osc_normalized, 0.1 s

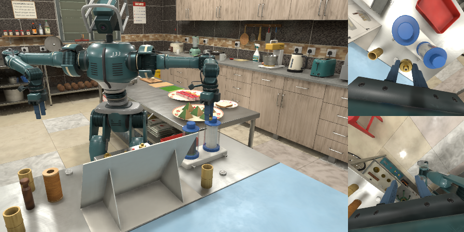R 302 -301 201, 0 0 -100, -99 -15 0, 47. L 370 547 247, 0 1 -100, -91 41 0, 32. Base. Camera 1472 484 648, -94 -8 -34, -9 100 0

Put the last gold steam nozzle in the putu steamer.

[0.000, 0.000, 0.000, 0.000, 0.000, 0.000, 0.14, 0.081, -0.154, -0.003, -0.002, -0.002, 0.058, 0.66, 0.000, 0.000, 0.000]
